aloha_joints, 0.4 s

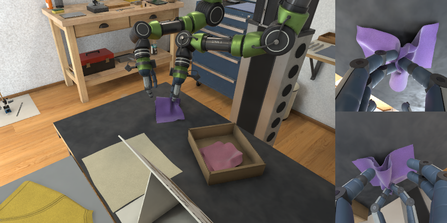R joints 1 -5 95 36 -79 125, 420 -154 103, -22 7 -97, -57 -82 7, 51, tips 0 -34 146, 12 33 147, -12 34 147. L joints -61 3 80 -37 -92 -58, 338 -103 68, 12 -15 -98, 58 82 -6, 0, tips 0 20 143, 12 2 144, -12 5 144. Torso joints 820. Base. Camera 826 645 617, -43 -70 -58, -86 51 1
[-1.072, 0.061, 1.390, -0.643, -1.613, -1.018, 0.00, 0.000, 0.020, 0.143, 0.012, 0.002, 0.144, -0.012, 0.005, 0.144, 0.015, -0.087, 1.652, 0.633, -1.372, 2.184, 0.40, 0.000, -0.034, 0.146, 0.012, 0.033, 0.147, -0.012, 0.034, 0.147, 0.820, 0.000, 0.000, 0.000]

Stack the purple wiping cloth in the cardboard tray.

[-1.074, 0.049, 1.398, -0.647, -1.603, -0.994, 0.00, 0.000, 0.004, 0.137, 0.012, 0.013, 0.139, -0.012, 0.015, 0.138, -0.026, -0.098, 1.624, 0.651, -1.324, 2.200, 0.42, 0.000, -0.035, 0.146, 0.012, 0.035, 0.147, -0.012, 0.034, 0.147, 0.820, 0.000, 0.000, 0.000]
